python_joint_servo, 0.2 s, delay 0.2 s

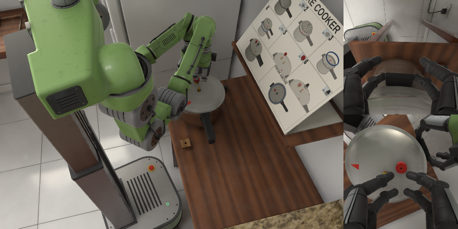R joints -37 6 51 61 106 164 96, 453 85 1001, 0 0 -100, 69 73 0, 21, tips 18 -19 146, 18 18 145, -18 13 144, -18 -13 144. L joints 9 -11 47 70 136 146 -74, 463 196 901, -6 -25 -97, 98 -21 -1, 70, tips 18 43 147, 18 -43 147, -18 -37 146, -18 34 146. Torso joints 784. Base. Camera 25 -636 1911, 20 54 -82, 91 -42 -5
right.servo_j([-0.647, 0.108, 0.884, 1.072, 1.849, 2.857, 1.684])
right.gripper.move(0.021)
right.move_thumb(0.018, -0.019, 0.146)
right.move_index(0.018, 0.018, 0.145)
right.move_middle(-0.018, 0.013, 0.144)
right.move_ring(-0.018, -0.013, 0.144)
left.servo_j([0.150, -0.186, 0.827, 1.223, 2.381, 2.547, -1.299])
left.gripper.move(0.070)
left.move_thumb(0.018, 0.043, 0.147)
left.move_index(0.018, -0.043, 0.147)
left.move_middle(-0.018, -0.037, 0.146)
left.move_ring(-0.018, 0.034, 0.146)
torso.move(0.784)
base.move(0.000, 0.000, 0.000)

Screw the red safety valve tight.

right.servo_j([-0.495, -0.229, 1.325, 0.966, 1.843, 2.866, 1.382])
right.gripper.move(0.043)
right.move_thumb(0.018, -0.029, 0.147)
right.move_index(0.018, 0.029, 0.146)
right.move_middle(-0.018, 0.028, 0.147)
right.move_ring(-0.018, -0.028, 0.146)
left.servo_j([0.150, -0.208, 0.968, 1.167, 2.287, 2.674, -1.421])
left.move_middle(-0.018, -0.015, 0.141)
left.move_ring(-0.018, 0.022, 0.143)
base.move(0.000, 0.000, -0.001)
